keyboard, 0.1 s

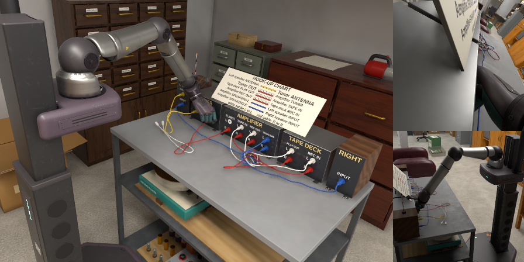R 104 672 1386, 17 98 14, 64 0 -77, 0, tips 15 37 105, 19 57 108, 7 45 63, -10 43 56, -22 42 51. Base. Camera 697, 3 46 89, 100 -6 0

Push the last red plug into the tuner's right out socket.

> a2 f1 s3 thumb -2 -10 6 index -2 10 7
